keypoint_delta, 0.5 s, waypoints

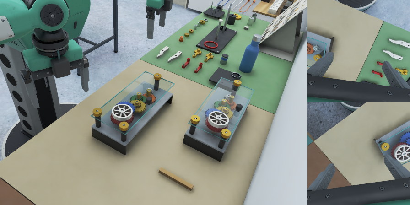R -188 402 475, -1 100 1, 81 0 59, 110. L 44 403 870, 1 100 -1, 36 1 93, 110. Base. Camera 605, 6 65 75, 100 -9 0

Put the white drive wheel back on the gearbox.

R487501495500498499500500499 L500500500501500500501501500 B500500500
